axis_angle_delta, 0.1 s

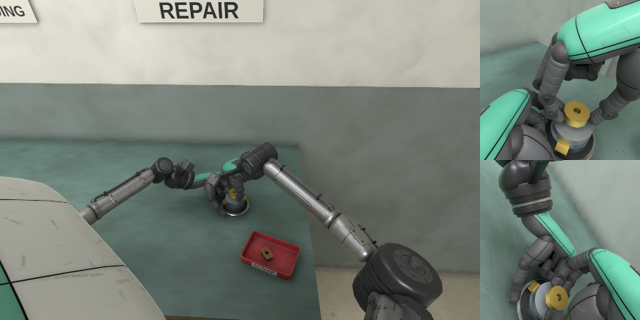R 610 -92 62, 0 -1 -100, 84 55 -1, 28, tips 15 25 124, 24 68 125, 6 69 126, -9 40 60, -21 39 54. L 614 -80 13, -37 -60 -71, -85 53 0, 46, tips 16 -8 125, 15 -94 126, 6 -45 63, -10 -43 56, -22 -41 51. Base. Camera 41 -168 687, 75 8 -66, 8 -100 -2

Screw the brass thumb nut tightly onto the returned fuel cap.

right position: 0.1 0.0 0.1; rotation: 0.02 0.00 1.00 25.0; gripper: 3.1; thumb: 0.0 -0.2 0.0; index: 0.0 0.1 0.0; middle: 0.0 0.1 0.0; little: 0.0 0.0 0.0
left position: 0.0 0.0 -0.1; gripper: 3.1; thumb: 0.1 -2.5 -0.3; index: 0.1 2.6 0.0; middle: 0.0 0.0 0.1; ring: 0.0 0.0 0.0; little: 0.0 0.0 0.0
base: 0.0 0.0 0.0
